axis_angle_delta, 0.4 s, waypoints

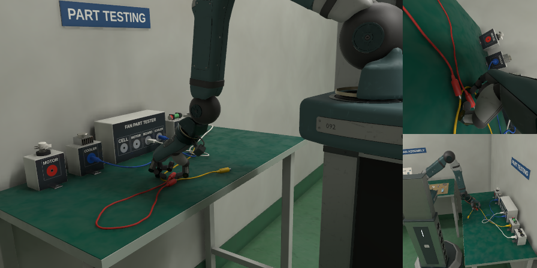R 134 -479 799, -29 -17 -94, 56 -82 -3, 13, tips 18 27 106, 17 68 108, 6 43 74. Base. Camera 734 239 1148, -69 -69 -24, -70 71 -3

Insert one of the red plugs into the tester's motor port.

position: -0.1 0.2 -0.3; rotation: 0.36 0.93 -0.02 0.4; gripper: 1.2; thumb: 0.0 0.2 0.0; index: 0.0 -0.2 0.0; middle: 0.0 0.0 0.0
base: 0.0 0.0 0.0
